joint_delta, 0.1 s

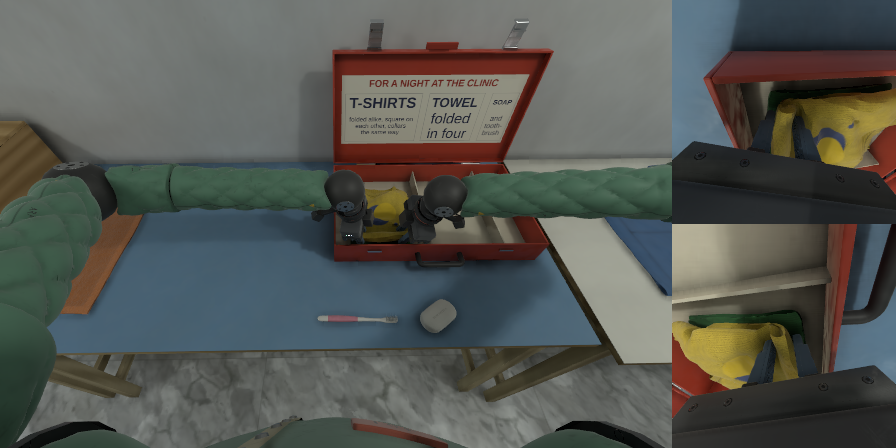R joints 81 56 -108 125 -121 56 163, 627 -183 48, 23 24 -94, -97 -5 -25, 26. L joints 69 30 -93 116 -122 72 167, 627 -70 49, 17 -24 -96, 96 -19 22, 26. Torso joints 708. Base. Head 0 50. Camera 140 -3 682, 64 0 -77, 0 -100 0

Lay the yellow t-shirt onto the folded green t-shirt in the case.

R502503502504503503499500 L502501502505502504502500
